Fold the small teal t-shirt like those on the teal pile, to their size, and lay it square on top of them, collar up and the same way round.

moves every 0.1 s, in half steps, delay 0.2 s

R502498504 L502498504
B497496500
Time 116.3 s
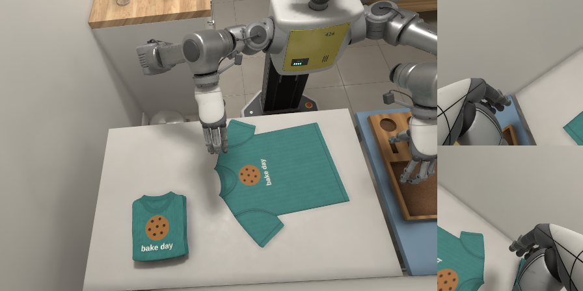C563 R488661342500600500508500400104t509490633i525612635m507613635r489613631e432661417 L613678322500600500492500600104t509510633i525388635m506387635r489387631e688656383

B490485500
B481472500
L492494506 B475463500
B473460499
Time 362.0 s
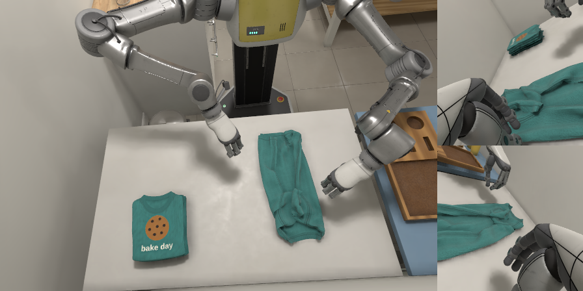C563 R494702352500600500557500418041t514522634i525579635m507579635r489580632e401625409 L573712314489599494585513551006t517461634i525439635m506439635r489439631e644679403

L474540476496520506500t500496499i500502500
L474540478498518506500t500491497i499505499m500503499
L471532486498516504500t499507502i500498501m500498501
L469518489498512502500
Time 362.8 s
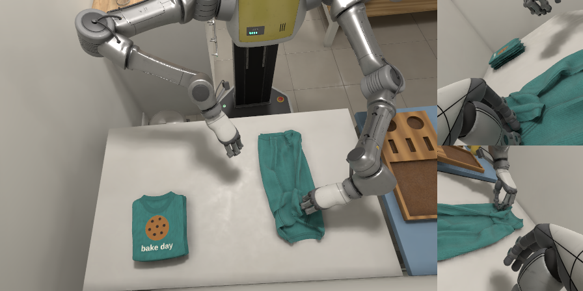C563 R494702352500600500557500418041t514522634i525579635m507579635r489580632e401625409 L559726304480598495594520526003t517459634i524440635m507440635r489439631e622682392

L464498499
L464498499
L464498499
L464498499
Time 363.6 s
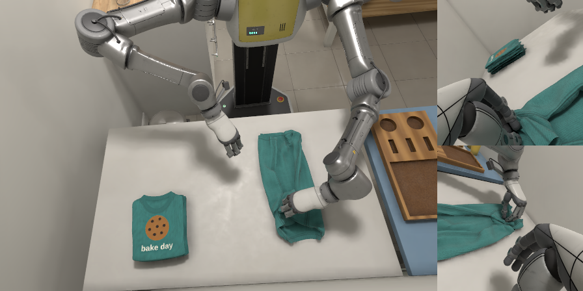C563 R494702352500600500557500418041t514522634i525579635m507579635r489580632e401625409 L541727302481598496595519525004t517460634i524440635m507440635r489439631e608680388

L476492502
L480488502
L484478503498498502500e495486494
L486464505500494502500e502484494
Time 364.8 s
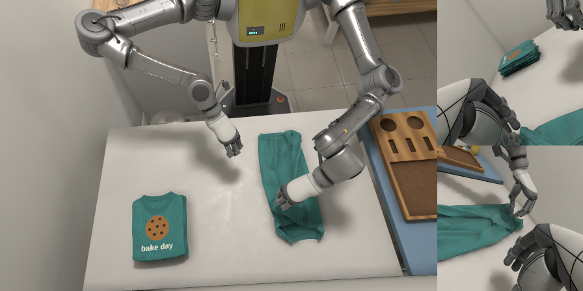C563 R494702352501600500557500418041t514522634i525579635m507579635r489580632e401625409 L539712307485599493589516542004t517460634i524440635m507440635r489439631e620677390

L558480553506468495500
L558486553506470495500
L559490559506470495500
L563490563506468495500
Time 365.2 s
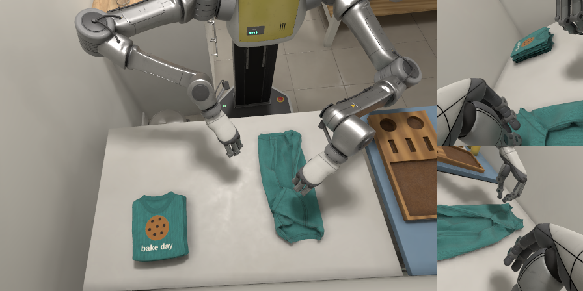C563 R493702352501600500557500418041t514522634i525579635m507579635r489580632e401625409 L554706319493600493574510566004t517460634i524440635m507440635r489439631e639679399

R502498502 L563492567508468495500
L561494569508470497500
L555496561506476496500
L548498552506480496500
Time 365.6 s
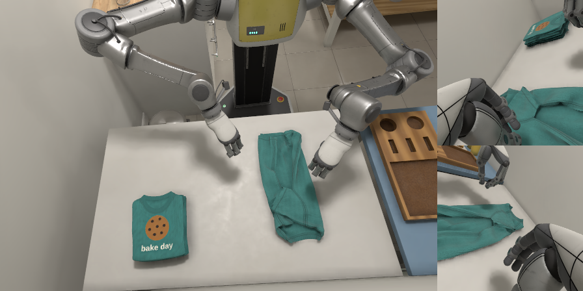C563 R494702352501600500557500418041t514522634i525579635m507579635r489580632e401625409 L567704333498600496557504582004t517460634i524440635m507440635r489439631e651680409

L533500539506484496500
L522500526504490498500
L511498513502494498500
L505500506502498498500
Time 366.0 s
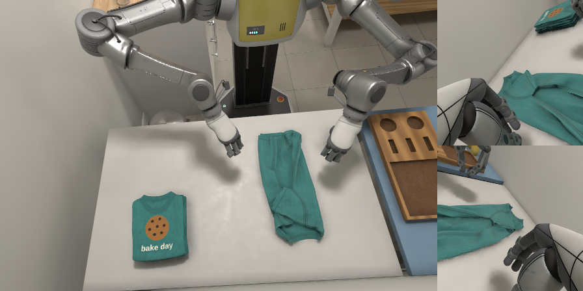C563 R494702352500600500557500418041t514522634i525579635m507579635r489580632e401625409 L576703343499600499544501590004t517460634i524440635m507440635r489439631e658680415

hold
hold
hold
hold
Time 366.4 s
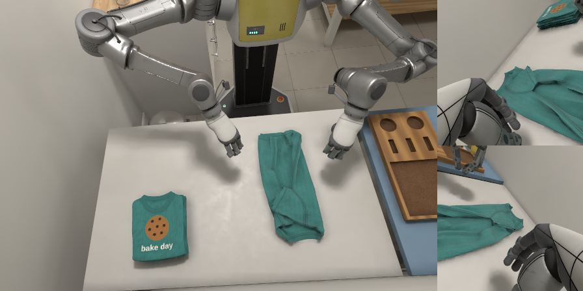C563 R494702352500600500557500418041t514522634i525579635m507579635r489580632e401625409 L577704344500600500543500590004t517460634i524440635m507440635r489439631e658680416

hold
L500498500
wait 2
R506500504 L498500506t500501500i500499500m500498500r500499500
R511500507 L495500510500498502500t499504500i500495500m500495500r500495500
R521502512500502500500 L489502517500496502500t499508500i500492500m500492500r500492500
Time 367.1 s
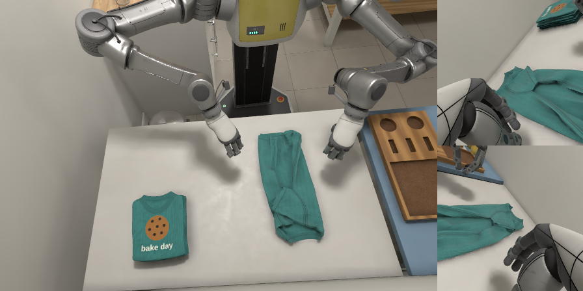C563 R494702352500600500557500418041t514522634i525579635m507579635r489580632e401625409 L577704344500600500543500590004t517460634i524440635m507440635r489439631e658680415

R529504514500504498500e520502478 L484504523502496502500t498510500i500490501m500490501r500490500
R537506517500504498500e522508472 L480506528502496502500t498511500i500489501m500489501r500490500
R542508521502504498500 L475508532502494504500t498510500i500489500m500490500r500490500
R544514524502506498500 L471512536502494504500r500493500
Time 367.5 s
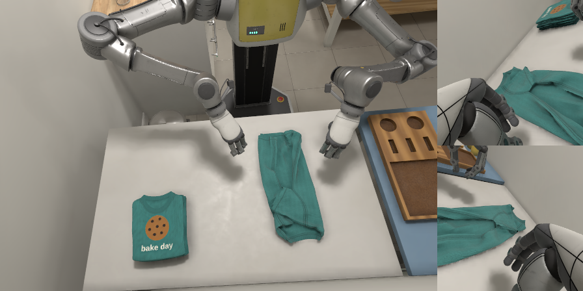C563 R499703355501600500555499417041t514522634i525579635m507579635r489580632e405626405 L574705348499600501541500591023t515469634i524430636m507429635r489429631e657682416

R546516522502506498500 L471516538502494504500
R544518524502506496500 L471518538502494504500
R542520523500506496500 L471518536502494502500m500499500
R540522521500506496500 L473520534502494502500
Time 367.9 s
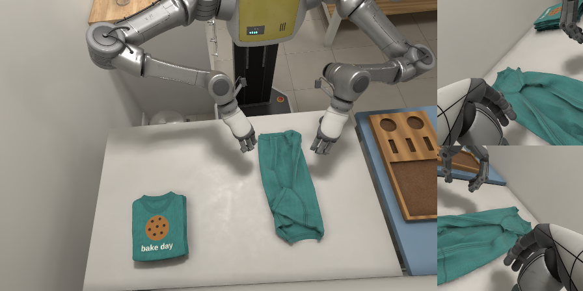C563 R509707359503600502552500414041t514522634i525579635m507579635r489580632e411632397 L568708355495600502536500593040t514477634i524421635m507421635r489420631e654687416

R540524521502506496500e533528469 L471522534502494504500
R538526521502506498500e535526469 L471524534500494504500
R536528521500506498500 L473528532500494502500
R532532521500506496500 L474530530502494502500
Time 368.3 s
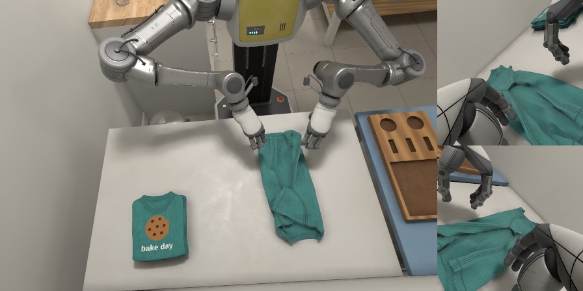C563 R518712364506600503548500412041t514522634i525579635m507579635r489580632e418638390 L561713363493600502532500595041t514477634i524421635m507421635r489420631e651694417

R529532518502506496500 L474530528502496502500e487528507
R523530516 L480526524500496502500e489522507
R519524514500504498500 L484522519500496502500
R513516509 L489516513
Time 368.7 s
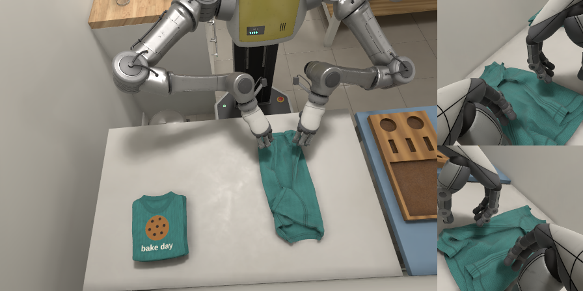C563 R525719367508600504543500410041t514522634i525579635m507579635r489580632e424647386 L556719369491600502528500596041t514477634i524421635m507421635r489420631e647700418

R507510507 L493510509
R502506504 L496504506
hold
hold
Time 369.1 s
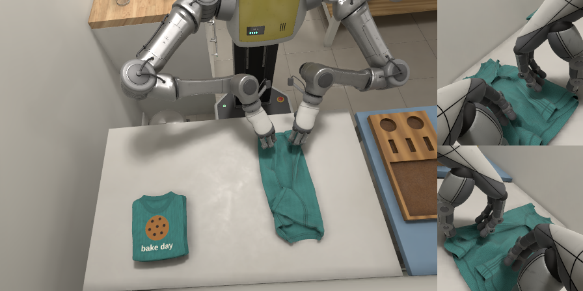C563 R527723369509600504542500409041t514522634i525579635m507579635r489580632e426651385 L554723371491600502526500596041t514477634i524421635m507421635r489420631e645703419

hold
R502502502500502500500 L498502502500498502500
R502506500500504500500 L496506500500496502500
R502512500500506500500 L492512499500494500500
R502516500500508498500 L490514499500494500500
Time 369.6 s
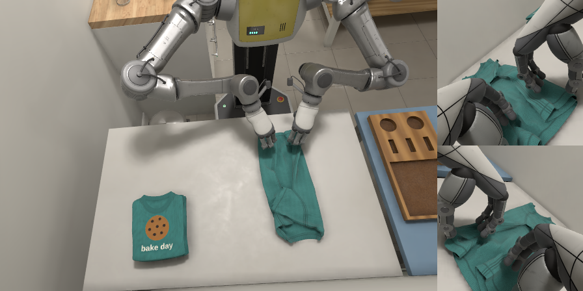C563 R528723369509600504541500409041t514522634i525579635m507579635r489580632e426652384 L553723371490599502525500597041t514477634i524421635m507421635r489420631e645704419

R502518500500508498500 L490516499500492500500
R502518500500508500500 L490518499500492500500
R502514500500506500500 L490514499500494500500
R502508500500504500500e508504497 L494508500500496500500
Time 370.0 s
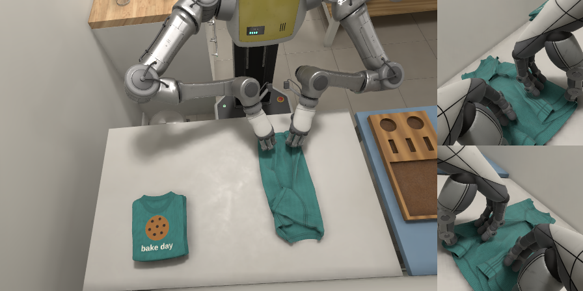C563 R528727368510599503536500407041t514522634i525579635m507579635r489580632e428656384 L551727370490599502520500598041t514477634i524421635m507421635r489420631e641707419

R500504502
R500500502
hold
hold
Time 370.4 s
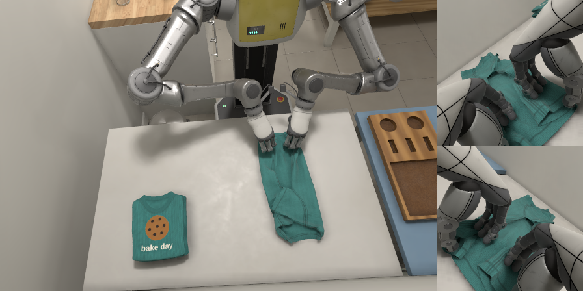C563 R528729368510599504533500406041t514522634i525579635m507579635r489580632e428657384 L550729370490599502518500598041t514477634i524421635m507421635r489420631e640708420

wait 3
R502500502 L500502502
R502502502
R500502502 L500502502
R500502502
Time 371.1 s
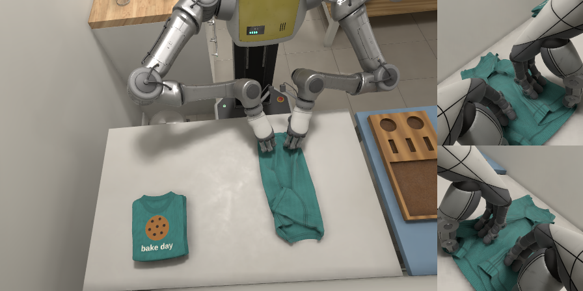C563 R528729368510599503533500406041t514522634i525579635m507579635r489580632e429657384 L550729370490599502518500598041t514477634i524421635m507421635r489420631e640708420

L500502502
hold
R500502502 L500500502
L500500502
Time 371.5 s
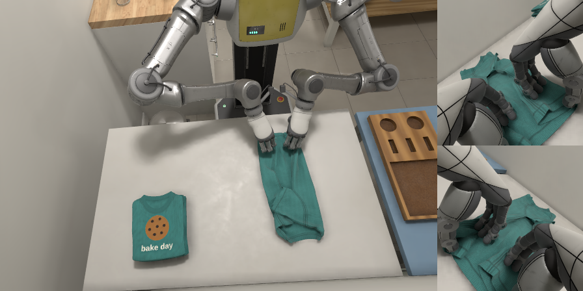C563 R528730368510599503533500406041t514522634i525579635m507579635r489580632e429658384 L550730370490599502518500598041t514477634i524421635m507421635r489420631e640708420

L500502502
R502500502 L500502502t500501499
R502502502
L500502502
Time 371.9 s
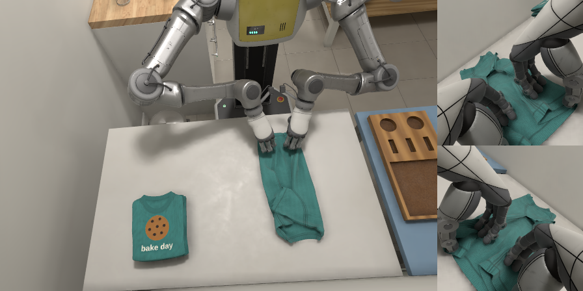C563 R528730368510599503533500406041t514522634i525579635m507579635r489580632e429658384 L550730370490599502518500598041t514477634i524421635m507421635r489420631e640709420

R500502502
Rt500503500i500498500m500498500r500497500 L500502502t500499500i500502500m500502500r500502500
Rt501508499i500496500r500495500 Li500501500m500501500r500504500
R500504502t502520496i499490498m500495499r500494500 L500502502t501482497i500510498m500505499r500506500
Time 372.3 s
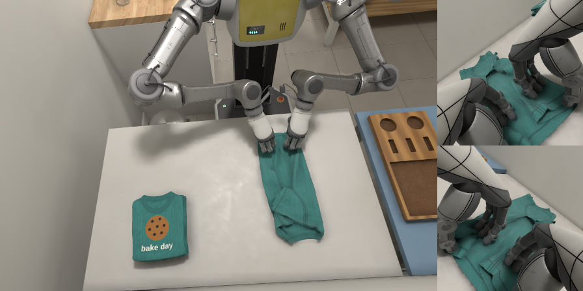C563 R529731368510599503533500406040t514522634i525579635m507579635r489580632e429658384 L550731370490599502518500598042t514478633i524421635m507421635r489420631e640709420

Rt503530491i499484496m500491498r500495500 Lt503466490i499519495m500510497
R500502504t501519494i499488497r500496500 L498502502t504461485i498522493m499513496r500504500
Rt499503500i500496500m500495500r500495500 Lt501479492i499513496m500509498r500506500
R500502504t498494503i500500501r500495500 L500502502t499495499i499506499m500504500r500507500
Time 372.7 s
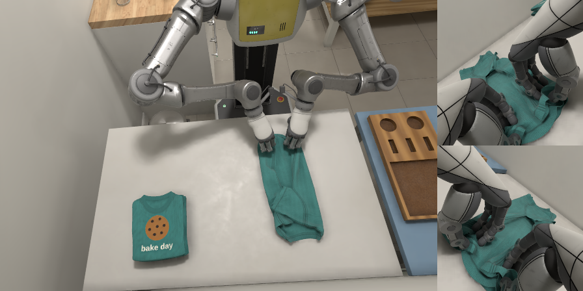C563 R529731368510599503533500406006t518547629i524565633m507572633r489573631e429659384 L550731370490599502518500598006t518454628i524435632m507429633r489426631e640709421

Rt498493503i500501501m500499501r500496500 Lt498502502i500504500m500502501r500506500
R500502502t498494502m500499501r500496500 Lt498505503i500503501r500505500
R500504502t498495502i501502501m500500501 L500504502t498506503i500501501m500501501r500505500
Rt499496501 Lt498506502
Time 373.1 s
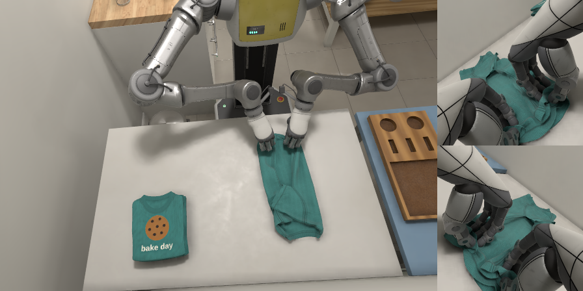C563 R528731368510599503534500406010t517541632i524565634m507569634r489568632e429659384 L550731370490599502518500598003t518454629i524436633m506433634r489432631e640709421

Rt499495501i501503501m500502501r500501500 Lt498507502i500497501m500498501r500499500
Rt498492501i500505501m500504501r500505500 Lt498511502i501494501m500495501r500494500
Rt498491501i500506501m500505501r500507500 L502502502t498512502i501492501m500493501r500492500
R500502502t499492501i500506501m500505502r500507500 Lt498511502r500492500
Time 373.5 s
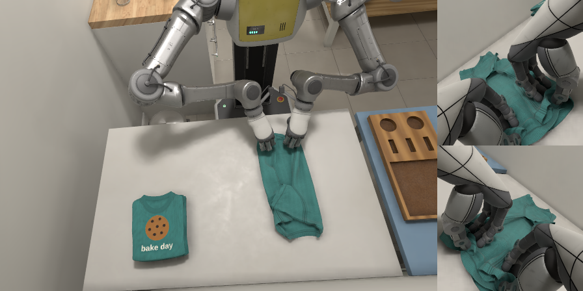C563 R529731368510599503534499406015t516536633i525567635m507568634r489567632e429659384 L550731370490599502518500598011t517461632i524434635m506433634r489434631e640709421

Rt499494501i500505501m500505502r500506500 Lt498509502m500495501r500494500
R500504500t499495501i500505500m500505502 Lt499508502m500496501r500495500
Rm500505502r500503500 Lt499508501i500499500
Rt500501500i500499500m500501501r500499500 Lt500501501i500502500m500501500r500500501
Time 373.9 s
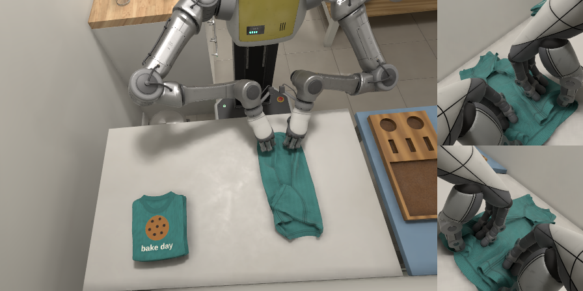C563 R529731368510599503534500406027t515528634i524573635m506571634r489575631e429659384 L550731370490599502518500598027t515470634i525427636m506426635r489425631e640709421

Rt501508499i500496500r500494500 Lt500496499i500503499r500506500
R500502502t502522494i499488497m500496499r500493500 Lt501484496i499509497m500504498r500508500
Rt504533487i498482494m500492497 Lt502474492i498513496m500507498
R500504502t504533484i498481493m500489497r500496500 Lt503470488i498515495m500508497
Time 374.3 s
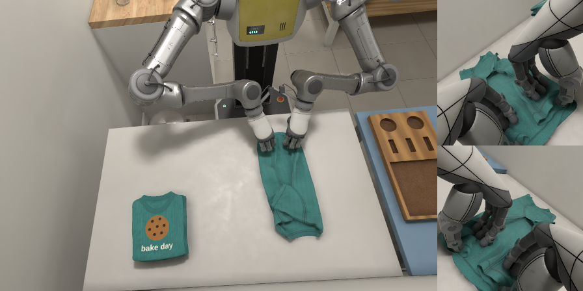C563 R529731368510599503534500406022t516533634i524571635m506571634r489571631e429659384 L550731370490599502518500598024t515469634i525430635m506427635r489428631e640709421

Rt502524487i499485494m500491497r500497500 Lt503472485i498517494m500510497r500503500
Rt502522489m499492498r500497500 Lt502476488i498516494r500504500
Rt501519491i499486495r500497500 L500504502t501480490i499515495m500506499
Rt502522489i498483494m499490497r500497500 Lt502477489i499517494m500507498r500504500
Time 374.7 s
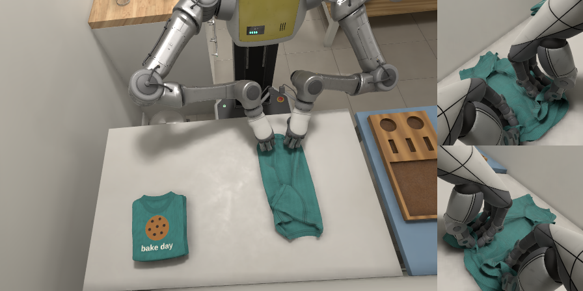C563 R529731368510599503534500406000t519549629i524564633m507566633r489566631e429659384 L550731370490599502518500598001t518453630i524436634m507435633r489433631e640709421

Rt502522489m500490497r500497500 Lt502478489r500504500
Rt502525487i497481493m500489497r500497500 Lt503474486i497520492m499509497r500504500
R500504502t503528484i497479491m500488496r500497500 L502502502t503470483i496522490m499511496r500504500
Rt503529483i497478490m500487495r500497500 Lt504469482i495523490
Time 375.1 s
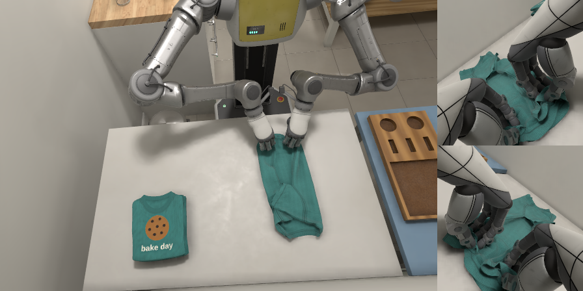C563 R529731368510599503534500406000t519548630i524564634m506565634r489563631e429659384 L550731370490599502518500598000t518453630i526437634m507435634r489437631e640709421

R500502502t503530482i497478490m500487495 Lt504468482m500511495
Rt503530482 Lt504469482m500512495r500503500
Rt503531482i498477490m499487495r500498500 L500504502t503470482i490517492
Rt503531482 Lt503470482i489518492m499513495r500503500
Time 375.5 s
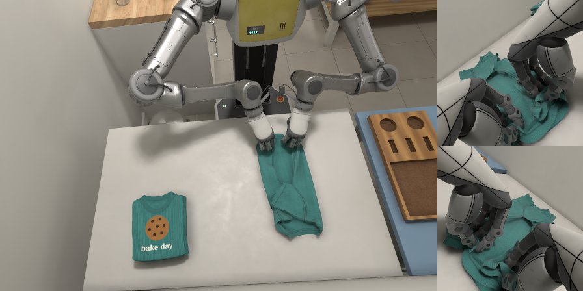C563 R529731368510599503534500406000t519548630i524564634m507565634r489561632e429659384 L550731370490599502518500598000t519449630i532442633m506436634r489439631e640709421

Rt504531482 Lt503470482m499514495r500503500
Rt503530482 Lt504470482
Rt503530482 Lt504469481i489519491m500514494r500503500
Rt503530482 Lt504469481m500515494
Rt503530482 Lt504469481i490521490
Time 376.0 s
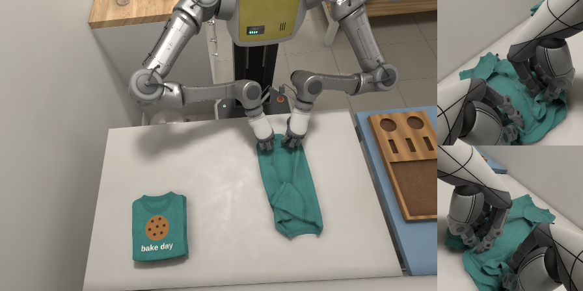C563 R529731368510599503534500406000t519549630i518564634m506563634r489560632e429659384 L550731370490599502518500598000t519449630i532442634m506436635r489441632e640709421

Rt503530482 Lt504469481i491523489r500502500
Rt503530482 Lt504469481i492525488
Rt503530482 Lt504469481i494527487
Rt503530482 Lt504469481r500502499
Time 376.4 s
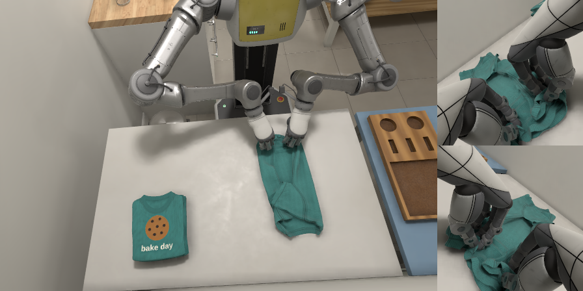C563 R529731368510599503534500406000t519549630i518564634m506563634r489560632e429659384 L550731370490599502518500598000t519448630i527438636m507437635r489443632e640709421

Rt503530482 L500504502t504468480
R500500502t503530482 L502500500t504468480m499515493
R500494500t503530482 L502496500t504468480
R498484496t503530482m500488495 L500486498t504469480
R498474494t504531482 L500476494t504469480
R501466490t504531482 L501466490t504469480
R501462486t504531482i503476490r500499500 L503460486t504469480
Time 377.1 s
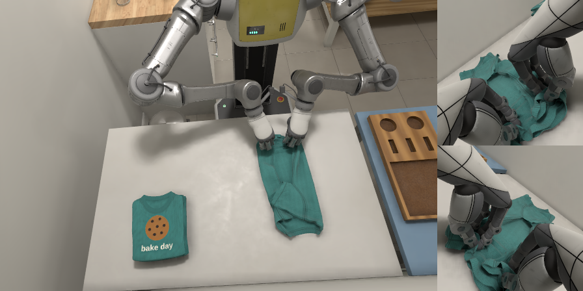C563 R529729367510599503533500406000t519549630i518564634m506563634r489560632e428656384 L550729369490599502518500598000t519448630i527438636m507437636r489444631e640708419

R501460482t504531481i503475489 L503458482500498498500t504469480
R502460480t504531481 L502460480t504469480
R502460478t504531481m500487494e504458496 L500462478500500500500t504469480e495486484
R502462476500500502500t504531481e504458496 L502464474t504469480e500472476
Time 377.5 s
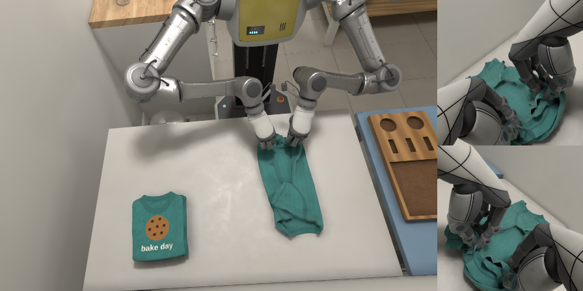C563 R529721364510599504533500406000t519549630i521564635m506563635r489559632e428650383 L550721366490599502517499598000t519448630i527438636m507437636r489444631e638703414

R502466472t504531482 L504464472t504469480
R504468470500500500500t504531482 L505466468t504469480
R503468466t504531482r500499500 L503468466t504469480
R503468464t504531481i500474488 L503470464t504469480
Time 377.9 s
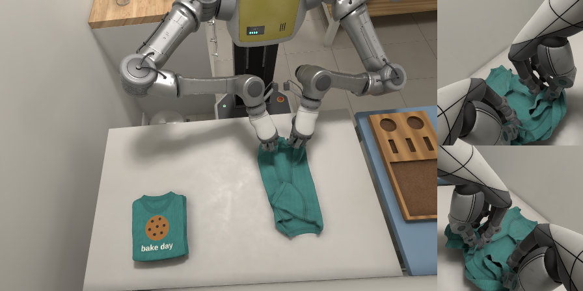C563 R529713358509600504533501406000t519549630i521565635m506563635r489559632e429642383 L551713359490599502517499598000t519448630i527438636m507437636r489444631e638697409

R503472462t504531481 L503472464t504469480
R503476464t504531481 L503474462t504469480
R503480468t504531481e510484497 L503480468t504469480
R502484472t504531481e510486497 L502484474t504469480
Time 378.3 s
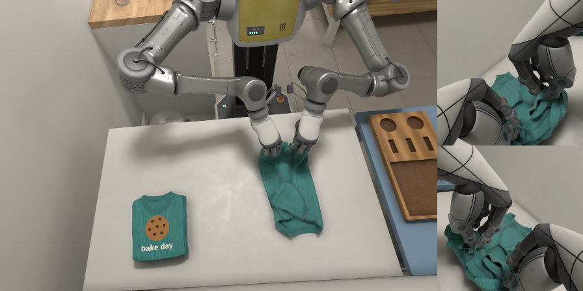C563 R530707349509600504533501406000t519550630i522565635m506563635r489558632e430637383 L551707351490599503518499598000t519448630i527438636m507437636r489444631e637692405

R503488482t504531481e510494497 L503490482t504469480
R501494488t504531481e504498498 L503492488t504469480
R500494494t504531481 L500494494t504469480
Rt504531481 L500498500t504469480
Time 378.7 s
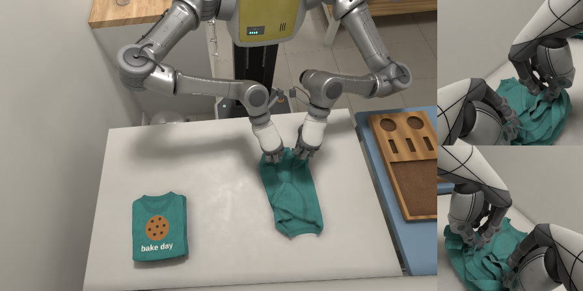C563 R530704344509600504533501406000t519550630i522565635m506563635r489558632e431635383 L552705345490599503518499598000t519448630i527438636m507437636r489444631e636690403

Rt504531481 L500498502t504469480
Rt504531481 Lt504469480
Rt504531481 Lt504469480
Rt504531481 Lt504469480
Rt504531481 Lt504469480
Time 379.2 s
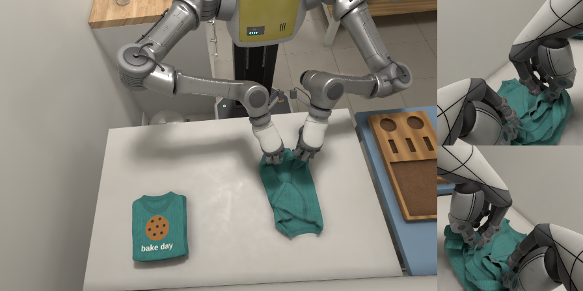C563 R530704343509600504533500406000t519550630i522565635m506563635r489558632e431634383 L552704345490599502517499598000t519448630i527438636m507437636r489444631e636690403

Rt504531481 Lt504469480
Rt504531481 Lt504469480
Rt504531481 Lt504469480
Rt504531481 Lt504469480
Rt504531481 Lt504469480
Rt504531481 Lt504469480
Rt504531481 Lt504469480
Rt504531481 Lt504469480
Rt504531481 Lt504469480
Rt504531481 Lt504469480
Rt504531481 Lt504469480
Rt504531481 Lt504469480
Rt504531481 Lt504469480
Rt504531481 Lt504469480
Rt504531481 Lt504469480
Rt504531481 Lt504469480
Rt504531481 Lt504469480
Rt504531481 Lt504469480
Rt504531481 Lt504469480
Rt504531481 Lt504469480
Rt504531481 Lt504469480
Rt504531481 Lt504469480
Rt504531481 Lt504469480
Rt504531481 Lt504469480
Rt504531481 Lt504469480
Rt504531481 Lt504469480
Rt504531481 Lt504469480
Rt504531481 Lt504469480
Rt504531481 Lt504469480
Rt504531481 Lt504469480
Rt504531481 Lt504469480
Rt504531481 Lt504469480
Rt504531481 Lt504469480
Rt504531481 Lt504469480
Rt504531481 Lt504469480
Rt504531481 Lt504469480
Rt504531481 Lt504469480
Rt504531481 Lt504469480
Rt504531481 Lt504469480
Rt504531481 Lt504469480
Rt504531481 Lt504469480
Rt504531481 Lt504469480
Rt504531481 Lt504469480
Rt504531481 Lt504469480
Rt504531481 Lt504469480
Rt504531481 Lt504469480
Rt504531481 Lt504469480
Rt504531481 Lt504469480
Rt504531481 Lt504469480
Rt504531481 Lt504469480
Rt504531481 Lt504469480
Rt504531481 Lt504469480
Rt504531481 Lt504469480
Rt504531481 Lt504469480
Rt504531481 Lt504469480
Rt504531481 Lt504469480
Rt504531481 Lt504469480
Rt504531481 Lt504469480
Rt504531481 Lt504469480
Rt504531481 Lt504469480
Rt504531481 Lt504469480
Rt504531481 Lt504469480
Rt504531481 Lt504469480
Rt504531481 Lt504469480
Rt504531481 Lt504469480
Rt504531481 Lt504469480
Rt504531481 Lt504469480
Rt504531481 L500498500t504469480
R502498496t504531481 L502498496t504469480
R503498490t504531481 L503498490t504469480
R503498482t504531481 L503498482t504469480
R502498474t504531481 L502496474t504469480
R503496464t504531481 L503496466t504469480
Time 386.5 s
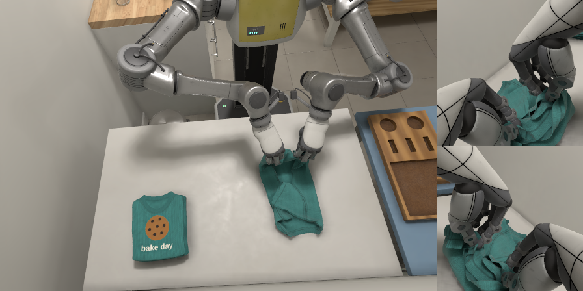C563 R531704341509600504533500406000t519550630i522565635m506563635r489558632e432635382 L552704343490599502517499598000t519448630i527438636m507437636r489444631e635689402

R505496460t504531481 L505498460498500500500t504469480
R506498456t504531481 L506496456t504469480
R506498454t504531481 L506496454t504469480
R506498454t504531481e519498491 L506498454t504469480
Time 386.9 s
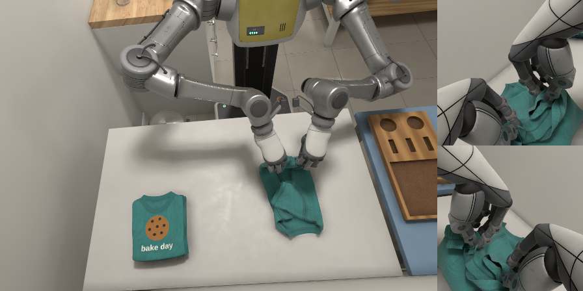C563 R531704334509600504533501406000t519550630i522565635m506563635r489558632e434635381 L553704336490599502518499598000t519448630i527438636m507437636r489444631e634688401

R504498454t504531481e519500491 L506498456t504469480
R504498456t504531481e519504491 L504498456t504469480
R504500456t504531481e525504490 L504502456t504469480
R504506456t504531481 L506508456t504469480
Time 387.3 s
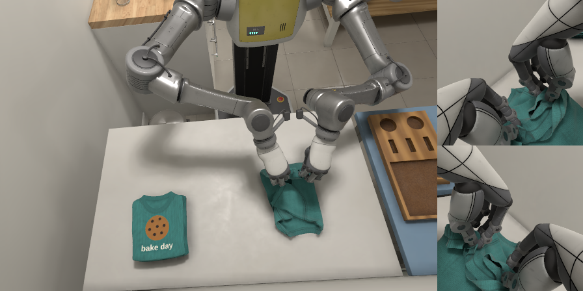C563 R533704322509599504534501406000t519550630i522565635m506563635r489558632e439635379 L554704324490600502518499598000t519448630i527438636m507437636r489444631e631684397

R506514456t504531481 L506512456t504469480
R504520456t504531481 L504518456t504469480
R503522458t504531481 L504522456t504469480
R503524458t504531481 L503524458t504469480
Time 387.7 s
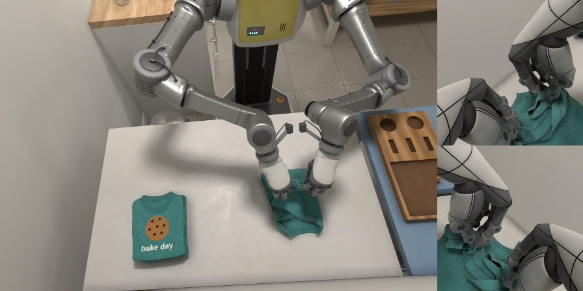C563 R534707312509599504534501406000t519550630i522565635m506563635r489558632e444637377 L555706313490599502518499598000t519448630i527438636m507437636r489444631e627683395

R503526460t504531481 L503526460t504469480
R503526462t504531481e531524490 L505526462t504469480
R503526464t504531481e533522491 L503526464t504469480
R503528468t504531481e531524492 L503528468t504469480
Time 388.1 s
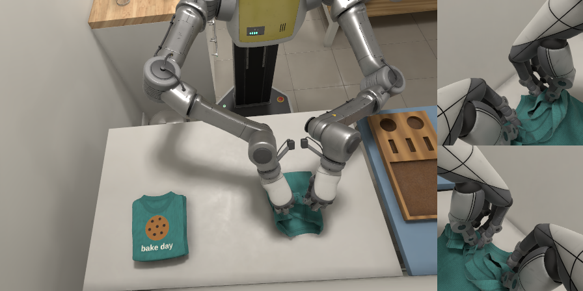C563 R534713302509599504534501406000t519550630i522565635m506563635r489558632e450642375 L556713303490600502518499598000t519448630i527438636m507437636r489444631e622683393

R502528472t504531481e531526492 L502528472t504469480
R502524476498500500500t504531481e529526492 L502524476t504469480
R501518482t504531481e524518496 L503516482t504469480
R501512490t504531481e520516496 L501514492t504469480
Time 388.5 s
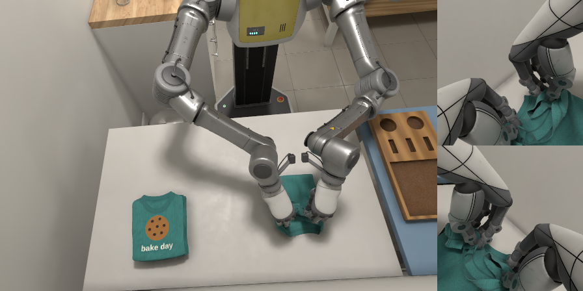C563 R535719294509599504534501406000t519550630i522565635m506563635r489558632e456646373 L556719296490599502518499598000t519448630i527438636m507437636r489444631e617683391

R502506496t504531481 L500508496t504469480
R500502500t504531481 Lt504469480
Rt504531481 Lt504469480
Rt504531481 Lt504469480
